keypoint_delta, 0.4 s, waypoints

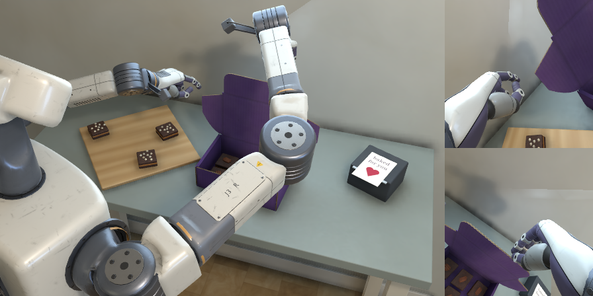R 117 695 1085, 1 100 3, 28 -4 96, 0, tips 15 43 124, 21 53 126, 4 52 125, -13 51 121, -28 53 109. L -126 851 1191, 22 94 26, -61 35 -71, 0, tips 33 -78 94, 29 -110 121, 5 -40 64, -10 -38 59, -22 -38 54. Camera 1835, -1 66 75, 100 1 0

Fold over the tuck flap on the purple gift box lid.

R493527477503501515503498515t501505499i500497498m500500500l500500500 L500500500t500500500i500500500m500500500r500500500l500500500
